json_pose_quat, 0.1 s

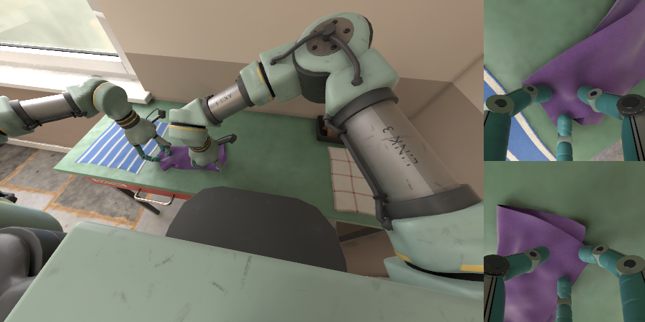R 390 174 763, 24 0 -97, -97 0 -24, 39, tips 0 -28 147, 24 14 147, -24 14 147. L 399 370 759, 0 -24 -97, 0 -97 24, 35, tips 0 26 147, 22 -13 146, -22 -12 146. Base. Head 10 56. Camera 95 16 1244, 55 9 -83, 17 -99 0
{"right": {"position": [0.390, 0.174, 0.763], "rotation": [0.084, -0.700, 0.703, -0.087], "gripper": 0.039, "thumb": [0.000, -0.028, 0.147], "index": [0.024, 0.014, 0.147], "middle": [-0.024, 0.014, 0.147]}, "left": {"position": [0.399, 0.370, 0.759], "rotation": [0.121, 0.993, -0.001, 0.000], "gripper": 0.035, "thumb": [0.000, 0.026, 0.147], "index": [0.022, -0.013, 0.146], "middle": [-0.022, -0.012, 0.146]}, "base": [0.000, 0.000, 0.000], "head": [0.173, 0.976]}

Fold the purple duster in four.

{"right": {"position": [0.391, 0.174, 0.758], "rotation": [0.086, -0.701, 0.703, -0.086], "thumb": [0.000, -0.028, 0.146], "index": [0.024, 0.014, 0.146]}, "left": {"position": [0.399, 0.369, 0.755], "gripper": 0.036, "middle": [-0.022, -0.013, 0.147]}}
